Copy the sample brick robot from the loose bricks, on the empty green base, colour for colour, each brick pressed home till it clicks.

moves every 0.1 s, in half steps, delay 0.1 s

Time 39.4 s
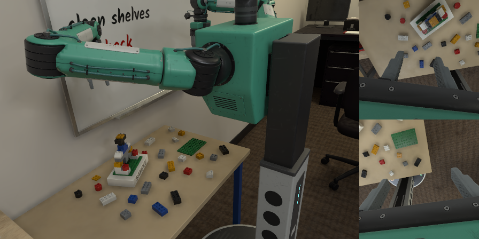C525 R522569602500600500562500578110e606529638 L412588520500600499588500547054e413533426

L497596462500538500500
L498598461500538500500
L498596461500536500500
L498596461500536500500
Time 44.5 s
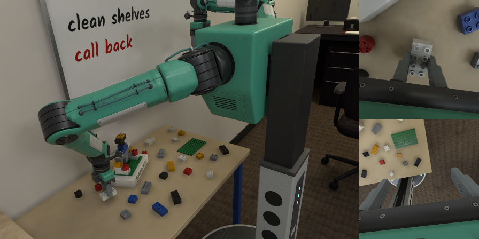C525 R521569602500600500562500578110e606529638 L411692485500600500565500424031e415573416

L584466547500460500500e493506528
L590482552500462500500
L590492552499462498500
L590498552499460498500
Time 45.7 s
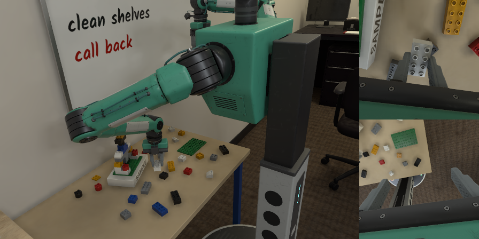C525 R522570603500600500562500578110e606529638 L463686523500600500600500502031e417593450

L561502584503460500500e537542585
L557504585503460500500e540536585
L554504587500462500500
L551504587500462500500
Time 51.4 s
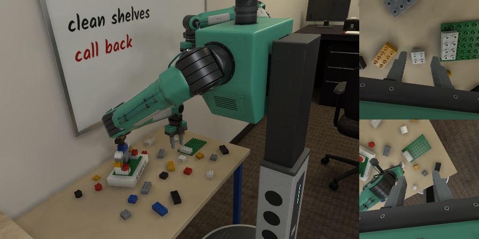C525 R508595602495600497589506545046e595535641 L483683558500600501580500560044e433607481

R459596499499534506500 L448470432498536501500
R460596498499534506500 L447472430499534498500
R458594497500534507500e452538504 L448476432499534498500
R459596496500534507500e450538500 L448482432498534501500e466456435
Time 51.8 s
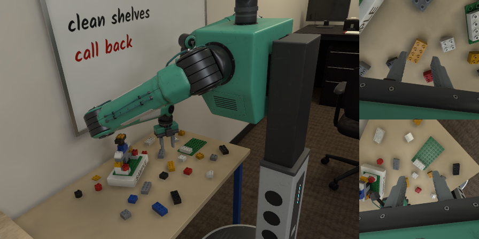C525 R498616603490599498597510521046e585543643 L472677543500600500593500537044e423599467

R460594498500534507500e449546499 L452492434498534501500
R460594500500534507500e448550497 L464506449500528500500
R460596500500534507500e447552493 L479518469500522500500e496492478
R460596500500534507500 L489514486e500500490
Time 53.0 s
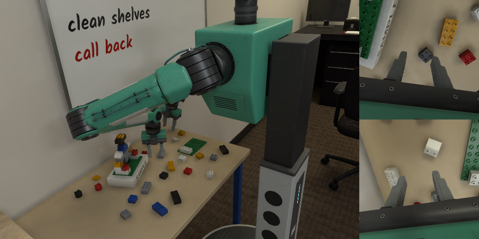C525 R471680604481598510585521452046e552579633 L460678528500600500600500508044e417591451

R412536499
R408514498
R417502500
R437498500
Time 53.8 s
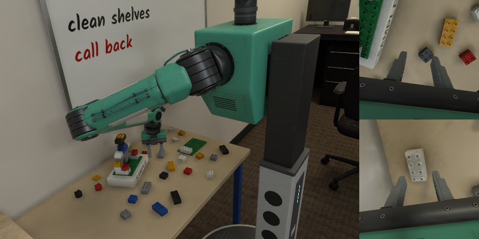C525 R443690604481598511585522452046e530589618 L460678528500600500600500508044e417592451

hold
R502496499501500502500
hold
L503498500
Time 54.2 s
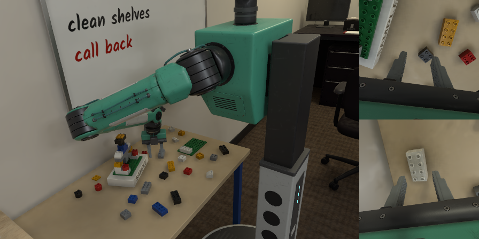C525 R443690604481597511585522452046e530589618 L460678528500600500600500508044e417592451

hold
hold
hold
R500506507
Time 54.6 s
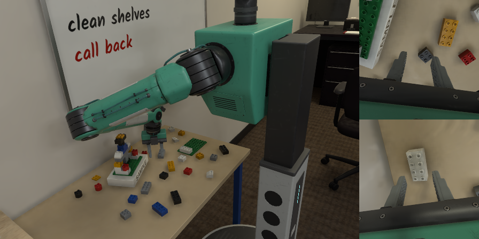C525 R443690604481597512585522452046e530589618 L460678528500600500600500508044e417592451

R498514511
R498522511
R498524511
R499526506
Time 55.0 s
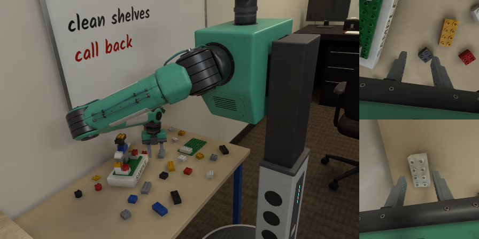C525 R443694606481597511585522452046e530591617 L460678528500600500600500508044e417592451

R500524500
R502516499
R503510500
hold
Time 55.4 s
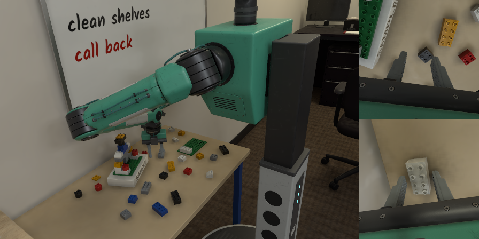C525 R442699607481597511585522452046e529594615 L460678528500600500600500508044e417592451

hold
R502496499498500501460
R502498499500500500460
R503498498500500500460
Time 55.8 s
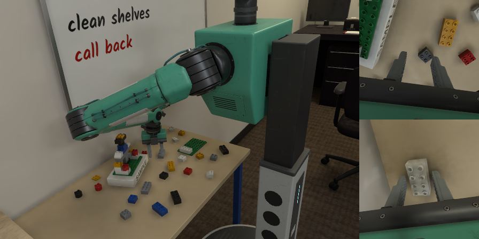C525 R442699607480597511585522452035e529594615 L460678528500600500600500508044e417592451

R503498498500500500490
R502498499500500500490
R502498499500500500490
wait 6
R504496499
hold
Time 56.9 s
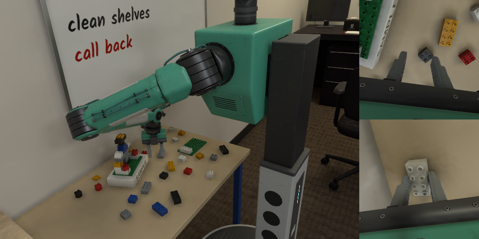C525 R442699607481597511585522452032e529594614 L460678528500600500600500508044e417592451

hold
hold
R508488497
R518476494
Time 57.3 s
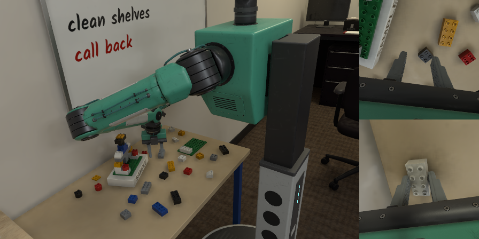C525 R443699607481598511585522452032e530594615 L460678528500600500600500508044e417592451

R532468493
R544466492500498500500
R551468491500486500500
R558474491500470500500
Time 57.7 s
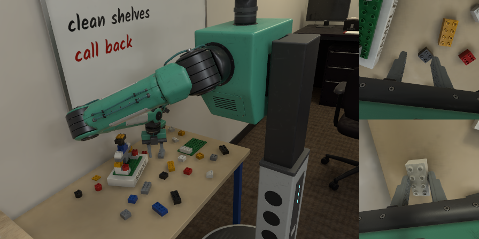C525 R450692605480597511586523453032e535590621 L460678528500600500600500508044e417592451

R560480492500464500500e541472534
R562484493499464498500
R564486492499464498500
R565490493500464500500
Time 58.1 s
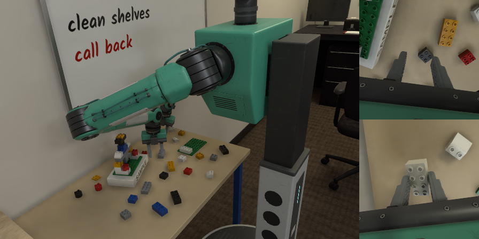C525 R463688603478597506595523478032e544584629 L460678528500600500600500508044e417592451

R565492493500464500500
R565494493500464500500
R564496494500464500500
R565498496499464498500
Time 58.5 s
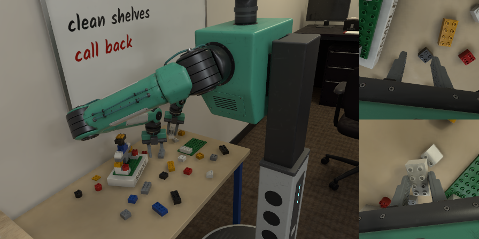C525 R478687602477597499597523508032e557579636 L460678528500600500600500508044e417592451

R564498494499464498500
R566498495500464500500e534476515
R565498496500464500500
R564500494500464500500e543494510
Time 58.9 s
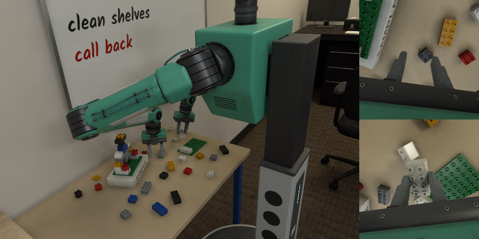C525 R491687601478597493592523531032e564575638 L460678529500600500600500508044e417592451

R565502493500464500500e553508507
R565506493500464500500e550504507
R564510494500464500500e548508504
R561514494500464500500e542506503 L500500500
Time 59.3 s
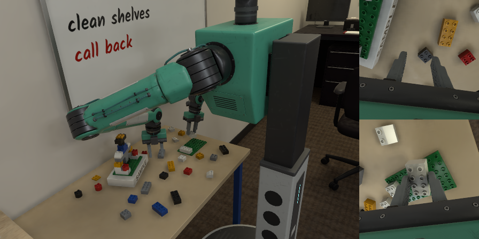C525 R504688600481597488580523555032e575575640 L460677529500600500600500508044e417592451

R549522495500464500500e520506500
R534526495500464500500e508514497
R518524497500470500500e504522495
R506516498500478500500e495516496
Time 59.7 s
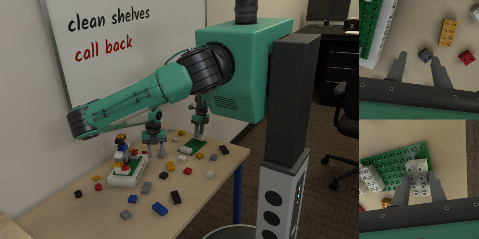C525 R514694599486597483561523576032e582578640 L460678529500600500600500508044e417592452

R500506497500488500500
R499500498
hold
hold
hold
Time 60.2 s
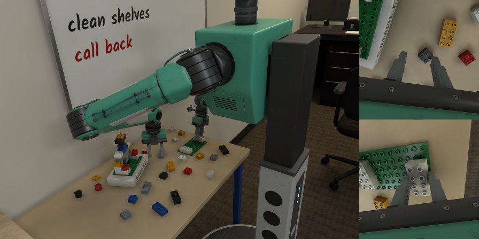C525 R514695599487597482557523579032e581579640 L460678529500600500600500508044e417592452

hold
R500498497
hold
R500498497
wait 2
R496502505500498500500
R493504510
R495504506500498500500
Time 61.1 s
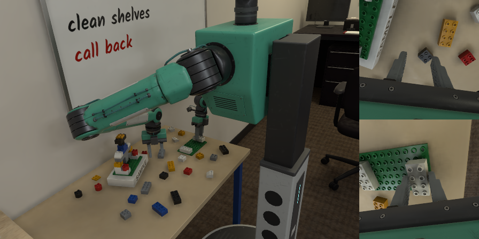C525 R513696600487597481557523579032e581579640 L460678529500600500600500508044e417592452

R498504501
R502504499
R500504497
R500508497
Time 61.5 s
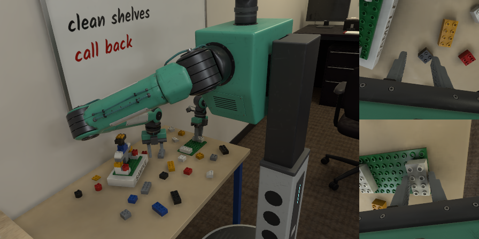C525 R513697601487597481556523580032e580579640 L460678529500600500600500508044e417592452

R500512497
R502518499
R502522499
R502522499
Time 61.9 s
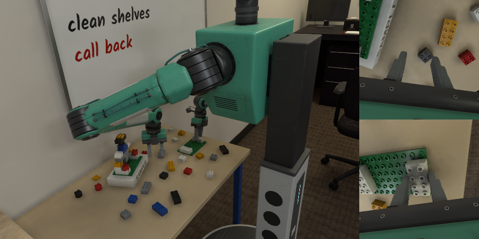C525 R513698601487597481556523580032e579580640 L460678529500600500600500508044e417592452

R502516496
R502508496
R502500496
R502498496
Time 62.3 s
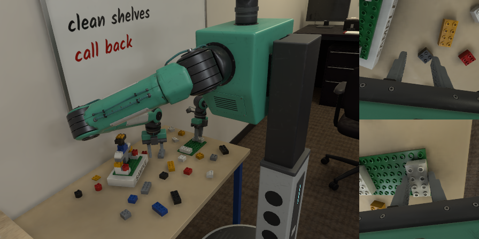C525 R513698601487597482556522580032e579580639 L460678529500600500600500508044e417592452

hold
hold
hold
hold
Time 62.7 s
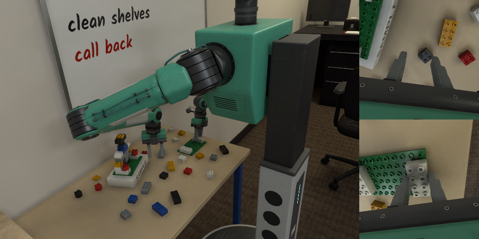C525 R513698601487597482556522580032e580580639 L460678529500600500600500508044e417592452

R502498499
R502498499500500500512
hold
hold
hold
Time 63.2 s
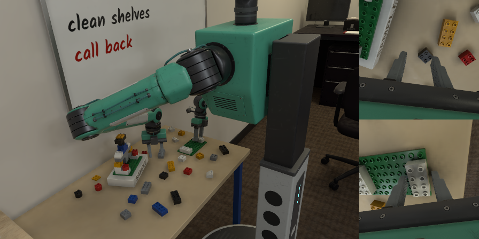C525 R513698601487597482556522580044e580580639 L460678529500600500600500508044e417592452

R500486497
R500464497
R502460499505500496500
R504478499514500489500
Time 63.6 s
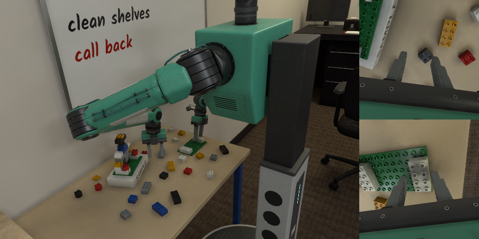C525 R513693601487598482556522580044e581578640 L460678529500600500600500508044e417592452

R504496499523500485500
R500502497527500482500
R499500498520500487500
hold
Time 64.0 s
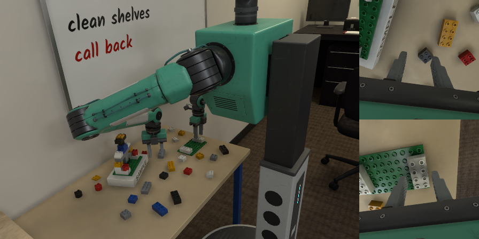C525 R513692600498600498558503582044e575577640 L460678529500600500600500508044e417592452

R502498499503500498500
hold
R502498499500500500469
hold
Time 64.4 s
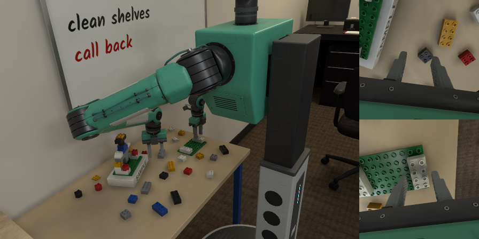C525 R513692601500600500558500582044e572578639 L460678529500600500600500508044e417592452

hold
hold
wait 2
R502502499
R502508499
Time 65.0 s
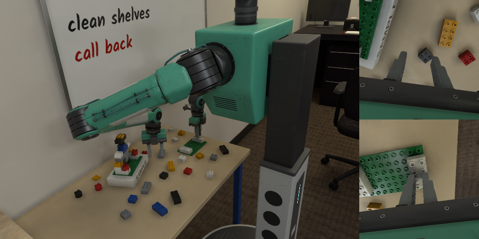C525 R513692601500600500558500582013e572578639 L460678529500600500600500508044e417592452

R500514497
R500518497
R502522499
R503528500
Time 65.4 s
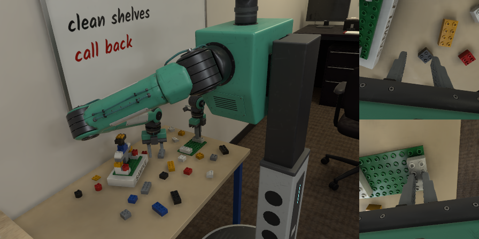C525 R513694600500600500558500582013e571579639 L460678529500600500600500508044e417592452

R503530500
hold
R504522502e489508496
R504508502
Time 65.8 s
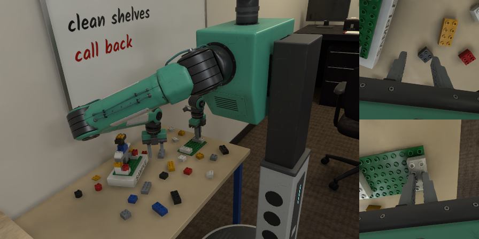C525 R513694600500600501558499582013e571579639 L460678528500600500600500508044e417592452

R504496502
R503488500
R503484498500500500531
R502486496
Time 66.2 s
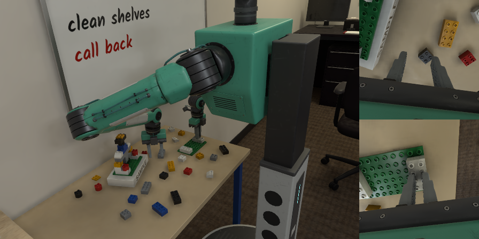C525 R513694601500600500558500582013e571578639 L460678529500600500600500508044e417592452

L502498496
hold
hold
hold
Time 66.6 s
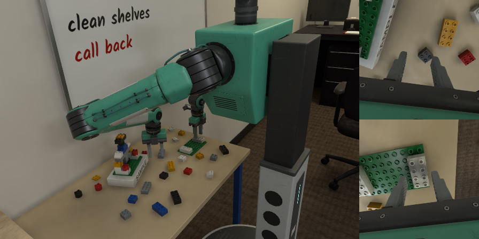C525 R513692601500600500558500582044e571577639 L460677529500600500600500508044e417592452

hold
R503480498500500500510
R508462494500502500500
R526460478500514500500
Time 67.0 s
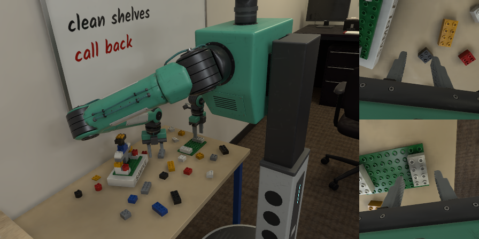C525 R513689600500600500558500582054e572576639 L460678529500600500600500508044e417592452

R544468459500528500500
R558478448500534500500
R564486441500534500500
R567492439500534500500
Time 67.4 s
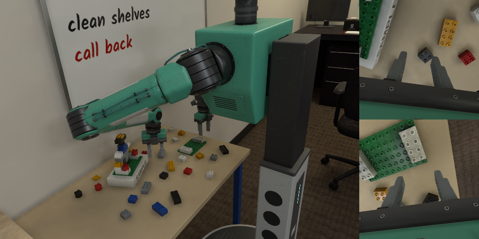C525 R523683592500600500573500568054e580575641 L460678529500600500600500508044e417592452

R567496439500534500500e535522496
R567502439500534500500e531526494
R564508442500534500500
R558516448499536498500
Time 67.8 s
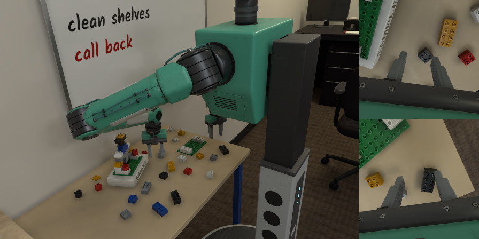C525 R537683579500600500588500547054e588581639 L460678529500600500600500508044e417592452

R549522455499534498500
R531526469500528500500
R515524483500522500500
R505516494500512500500
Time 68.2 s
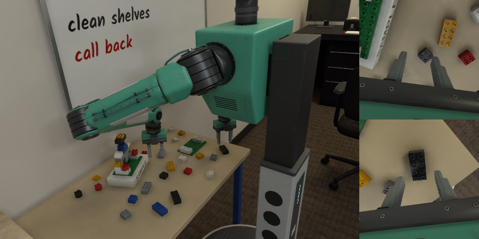C525 R546689571500600500597500523054e594590636 L460678529500600500600500508044e417592452

hold
R502498499
hold
hold
